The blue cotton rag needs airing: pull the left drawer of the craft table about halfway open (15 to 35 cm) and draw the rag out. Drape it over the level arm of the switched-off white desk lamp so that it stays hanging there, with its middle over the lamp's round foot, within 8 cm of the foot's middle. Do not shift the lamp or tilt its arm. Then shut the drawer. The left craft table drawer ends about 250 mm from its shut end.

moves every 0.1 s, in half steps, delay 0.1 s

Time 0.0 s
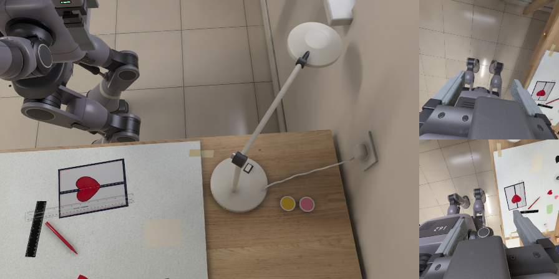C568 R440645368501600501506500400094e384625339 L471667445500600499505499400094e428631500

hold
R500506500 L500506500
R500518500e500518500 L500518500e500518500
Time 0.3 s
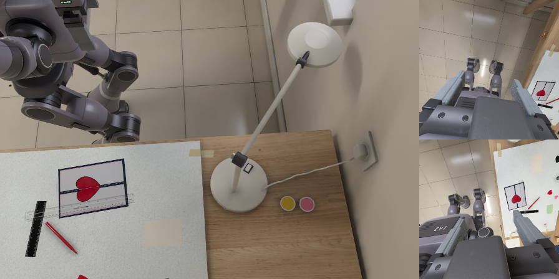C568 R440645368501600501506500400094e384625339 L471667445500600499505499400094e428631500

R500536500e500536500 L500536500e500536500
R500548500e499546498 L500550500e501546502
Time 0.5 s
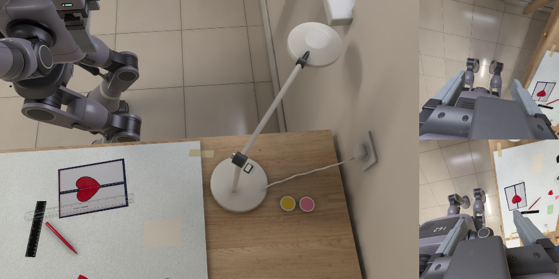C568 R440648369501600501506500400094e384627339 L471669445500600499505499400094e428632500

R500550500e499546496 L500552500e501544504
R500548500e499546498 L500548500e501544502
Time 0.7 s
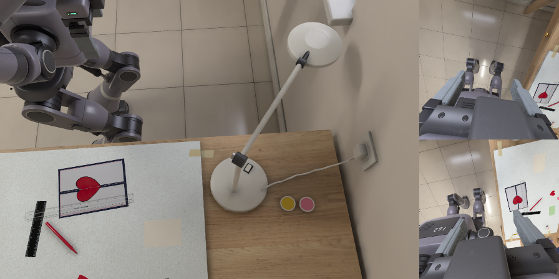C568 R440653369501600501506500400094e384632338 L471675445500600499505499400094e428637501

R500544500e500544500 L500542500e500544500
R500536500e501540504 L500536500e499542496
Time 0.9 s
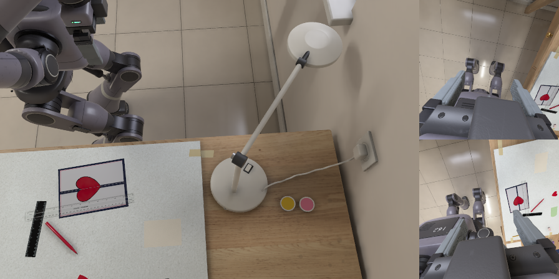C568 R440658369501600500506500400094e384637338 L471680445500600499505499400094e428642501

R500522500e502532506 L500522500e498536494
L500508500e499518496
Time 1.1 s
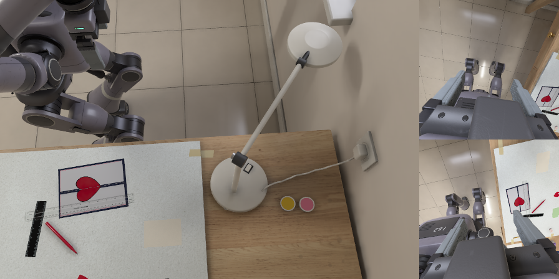C568 R440662368501600501506501400094e384641338 L471684445500600499505499400094e428646501

hold
hold
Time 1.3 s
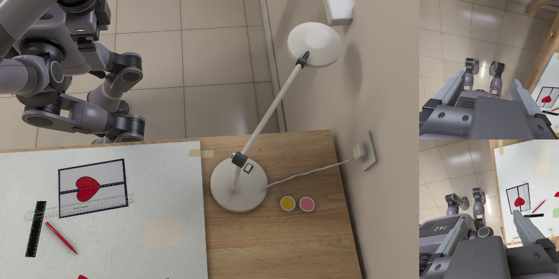C568 R440662368501600501506501400094e384643339 L471684445500600499505499400094e428649500

hold
hold
R506522490504506493500e495520472
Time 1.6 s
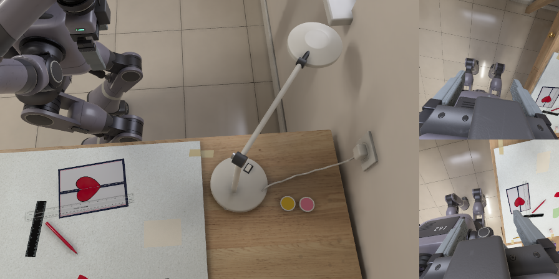C568 R440662369501600501506500400094e384643339 L471684445500600499505499400094e428648500

R512544482508514483496e490542447
R516560473512520476500e480556433
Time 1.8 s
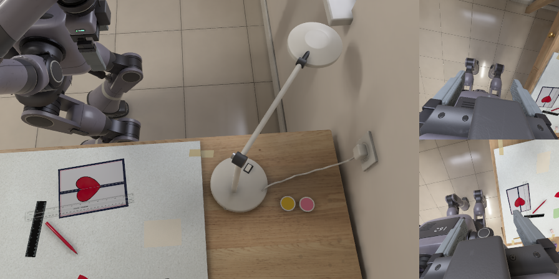C568 R440664368503600501504501400094e384644337 L471684445500600499505499400094e428648500

R519566470514524474493
R520568468513524472500
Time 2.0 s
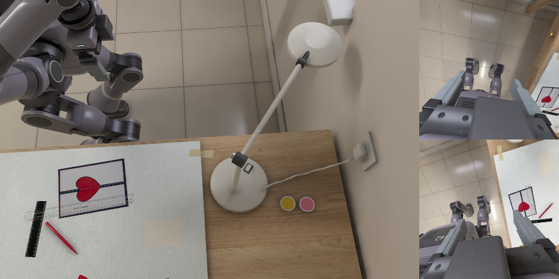C568 R442670365511599505497506400094e382650330 L471684445500600499505499400094e428648500

R521568463513524472500
R522566459513524472497
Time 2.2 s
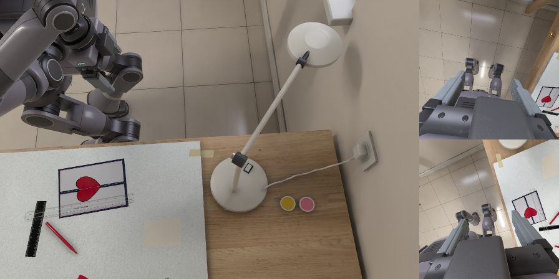C568 R444677362522597509489511401087e379658323 L471684445500600499505499400094e428648500

R523564461511522472494
R524556467510520475500
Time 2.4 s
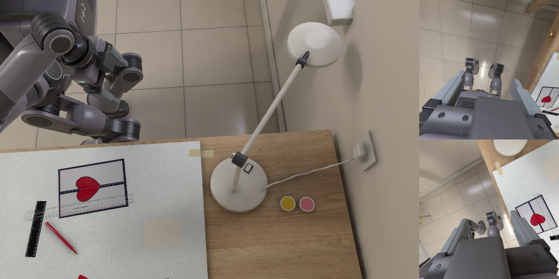C568 R447684357533594511482518403084e377668316 L471684445500600499505499400094e428648500

R526544473507518480500e514590467
R527538476506516482496e505570480
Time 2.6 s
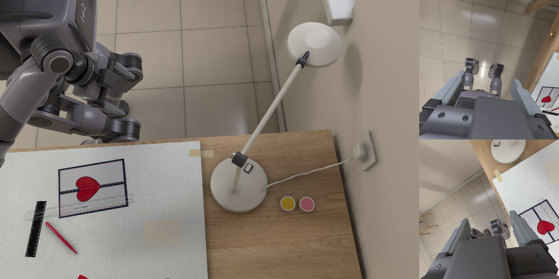C568 R449690354541591512478523405081e378681310 L471684445500600499505499400094e428648500

R527538478506514482500e478544493
R531538477506514482500e453520502
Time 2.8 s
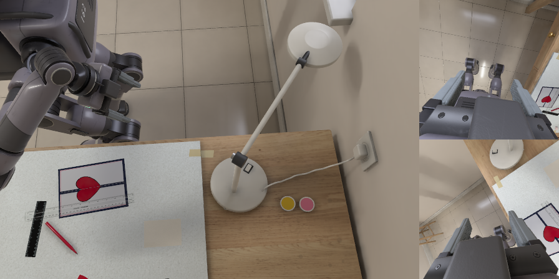C568 R452695351549586511473528408077e379689308 L471684445500600499505499400094e428648500

R533542475508516481496
R538552471512516476500
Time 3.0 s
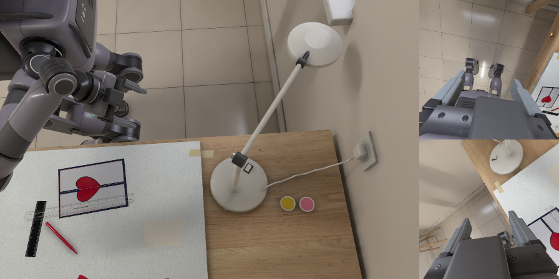C568 R456699349556582511470532410077e375691308 L471684445500600499505499400094e428649500

R541562468515514471497
R543568468519512468500
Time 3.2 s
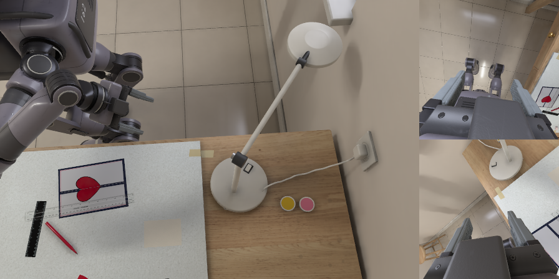C568 R460704346563577510468538413073e368692309 L471684445500600499505499400094e428648500

R544570472522510467496
R542570479525508469500
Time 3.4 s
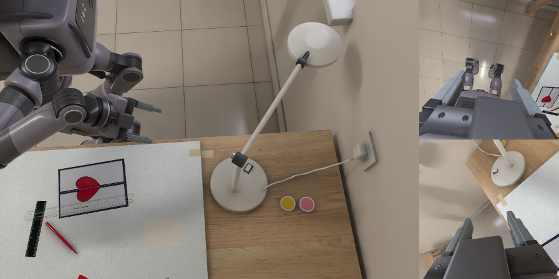C568 R465711343572569512469547418070e360692311 L471684445500600499505499400094e428648500

R542572485525506469496
R540572494528506472500
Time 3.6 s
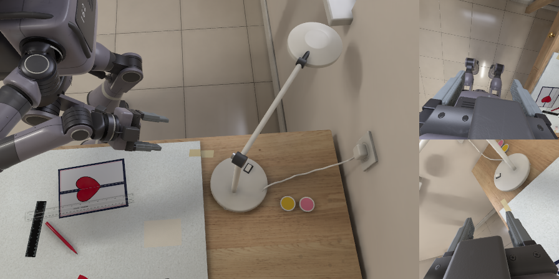C568 R469719340580559516473558423066e356694313 L471684445500600499505499400094e428648500

R538570504531506477496
R539564521528508489500e538554478
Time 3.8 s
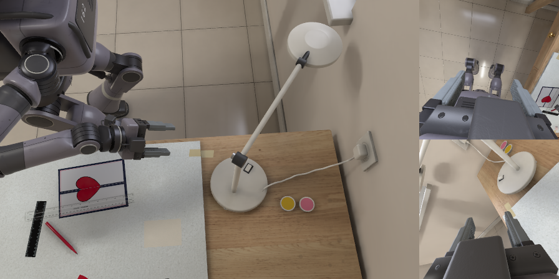C568 R474726340586548519478568430062e357694313 L471684445500600499505499400094e428648500

R540552533524512498500e548578477 Le500500500
R542544541521516503500e559574480 Le498500501
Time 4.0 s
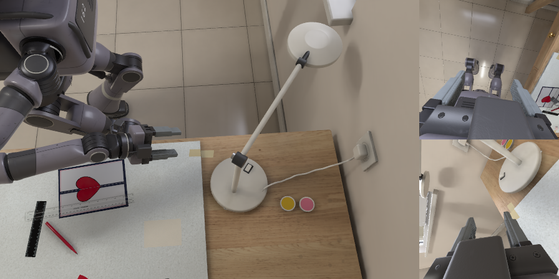C568 R477732341588542522480574436058e361699310 L471684445500600499505499400094e428648500

R544538548516520512500e584548482
R548530558510524522500e613518481
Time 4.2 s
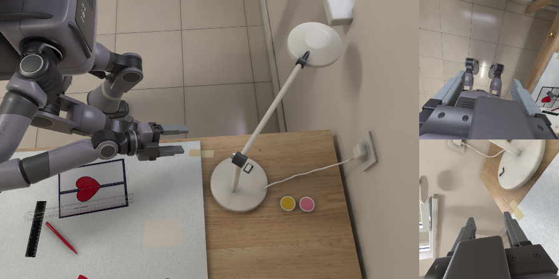C568 R483738346589540520477580445058e367707308 L471684445500600499505499400094e428648500

R544524559505528526500
R538520556499530527500
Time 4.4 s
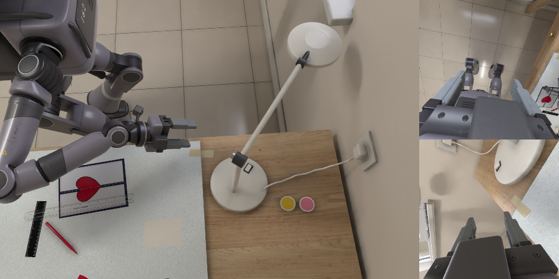C568 R488741352588546515466580451058e378710306 L471684445500600499505499400094e428648500

R531522554494532526500
R528524551492532525500
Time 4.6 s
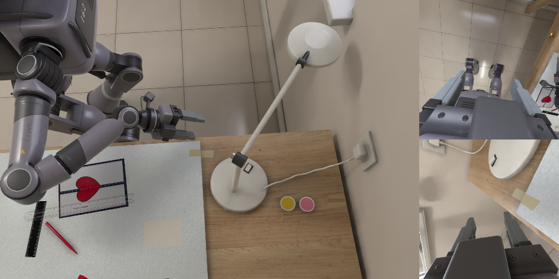C568 R491743356585552508457578454058e393706306 L471684445500600499505499400094e428648500

R524528545489532521500
R523534541485532521500
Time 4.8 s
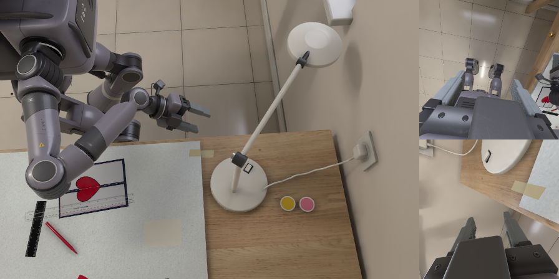C568 R495746363579561494442571459058e409702309 L471684445500600499505499400094e428648500

R520540536482532519500
R518546528479530516500
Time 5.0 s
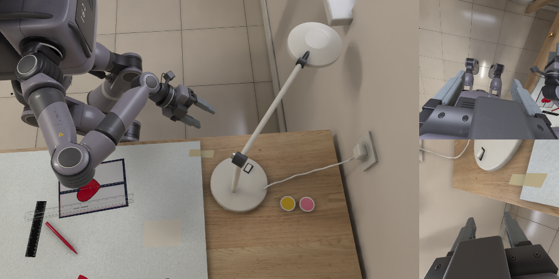C568 R498749368573566482433564463058e424698316 L471684445500600499505499400094e428648500

R515552519478528512500
R515556510476528510500e580506584
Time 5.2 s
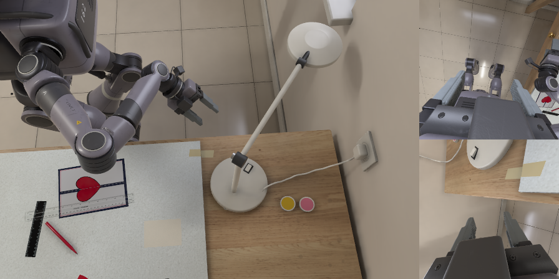C568 R500753371566568469425558467058e435697324 L471684445500600499505499400094e428648500

R515560502473528509500e570512585
R515560496471528508500
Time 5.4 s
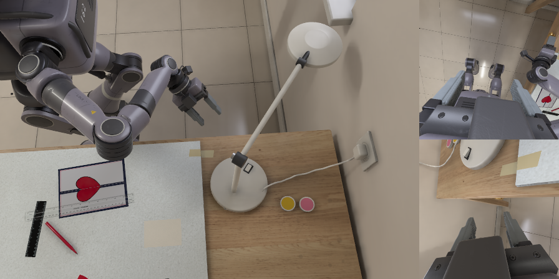C568 R501759372560568457420552471058e444698333 L471684445500600499505499400094e428648500

R513562486470526506500
R511562480470524504500
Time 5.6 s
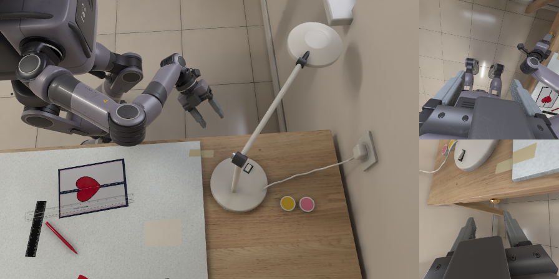C568 R503766372552564443415547474058e451701342 L471684445500600499505499400094e428648500

R509556481474520503500
R509546485480514501500
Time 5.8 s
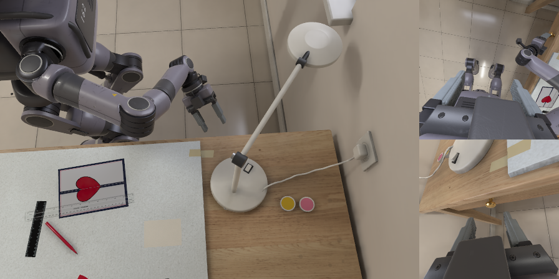C568 R504771371547559435413544477058e455706349 L471684445500600499505499400094e428648500

R504526491488508501500
hold
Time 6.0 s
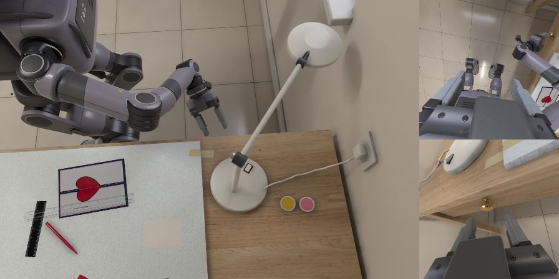C568 R505777368541552425411540479058e457710354 L471684445500600499505499400094e428648500

hold
R518514481
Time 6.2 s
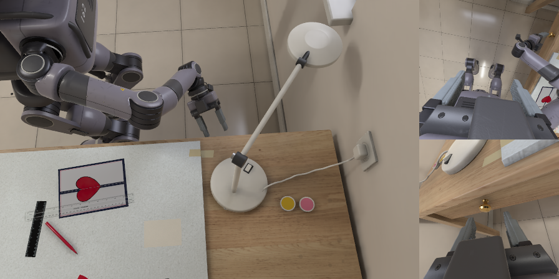C568 R505779368540551423410540480058e457712356 L471684445500600499505499400094e428648500

R535526462
R537532453
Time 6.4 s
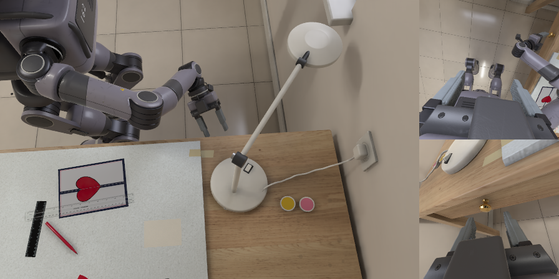C568 R507779367540551424410540480058e457712356 L471684445500600499505499400094e428648500

R532530456500500500496
R526530458
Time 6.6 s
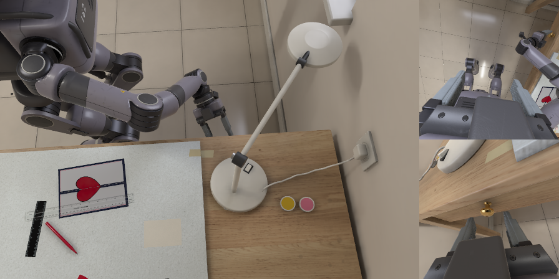C568 R511783362540551424410539480058e456714355 L471684445500600499505499400094e428648500

R521526463
R510514477
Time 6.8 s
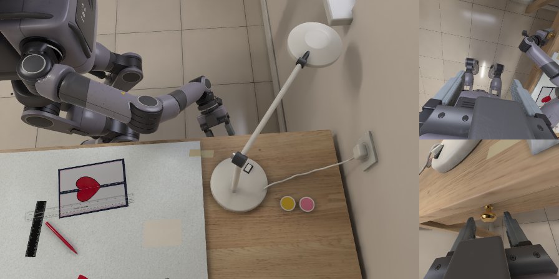C568 R514786357539551423410539480058e456715354 L471684445500600499505499400094e428648500

hold
R500500500
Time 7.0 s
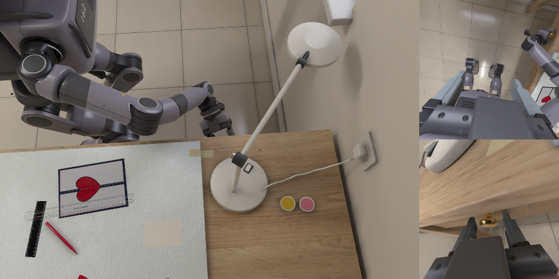C568 R515788354539551423410539480054e455716353 L471684445500600499505499400094e428648500

R501500502500498500460
R501500502500500500460
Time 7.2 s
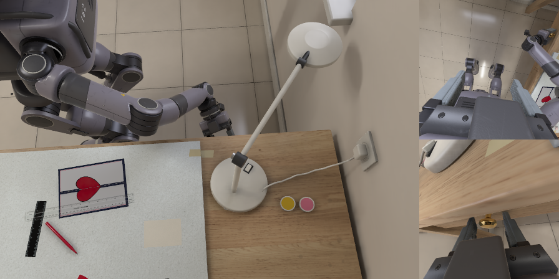C568 R515788354540551423410539480054e455716353 L471684445500600499505499400094e428648500

R496502501500500500465
hold
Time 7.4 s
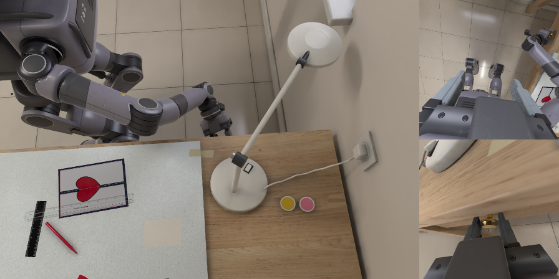C568 R516788354540551424411540479036e455716353 L471684445500600499505499400094e428648500

R497502505
R496502530
R493502562
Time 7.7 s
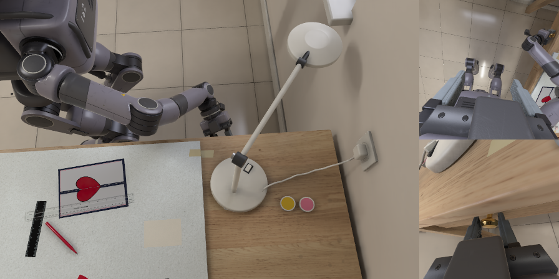C568 R516788354540550424411540480036e455716353 L471684445500600499505499400094e428648500

R491502600
R490502620
